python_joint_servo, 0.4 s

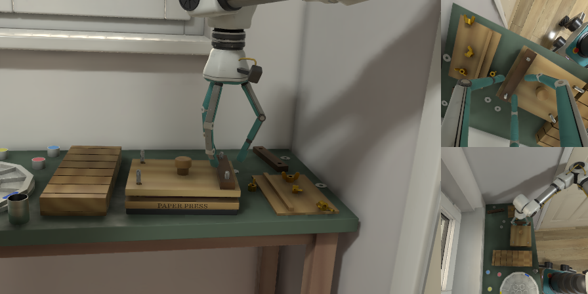R joints 54 75 -72 125 70 -80 -46, 438 -369 82, 2 -1 -100, -12 99 -1, 52, tips 0 -33 200, 29 17 200, -28 16 199. Torso joints 384. Base. Camera -451 -380 380, 95 2 -30, 4 -100 5
arm.servo_j([0.939, 1.315, -1.257, 2.188, 1.230, -1.402, -0.810])
arm.gripper.move(0.052)
arm.move_thumb(0.000, -0.033, 0.200)
arm.move_index(0.029, 0.017, 0.200)
arm.move_middle(-0.028, 0.016, 0.199)
torso.move(0.384)
base.move(0.000, 0.000, 0.000)

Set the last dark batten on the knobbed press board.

arm.servo_j([1.027, 1.119, -1.222, 1.764, 1.292, -1.454, -1.189])
arm.move_thumb(0.000, -0.033, 0.199)
arm.move_index(0.028, 0.017, 0.200)
